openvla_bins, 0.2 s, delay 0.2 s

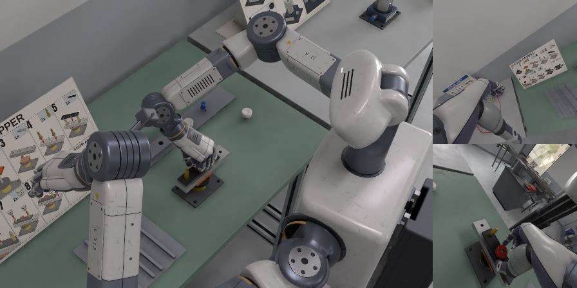R -46 52 1691, -5 65 76, 98 19 -9, 21, tips 15 21 124, 15 72 126, 6 43 74, -10 41 66, -22 39 59. L -230 88 1068, -6 64 76, 87 41 -27, 96, tips 15 12 123, 21 -106 124, 4 -106 125, -13 -107 122, -28 -104 102. Base. Camera 1435, 6 -64 -76

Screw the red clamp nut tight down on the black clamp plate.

128 128 128 128 128 128 57 128 128 128 128 128 128 128 128 128 128 128 128 128 128 128 128 128 128 128 128 128 255 128 128 128 128 128 128 128 128 128 128 128 128 128 128 128 128 128 128
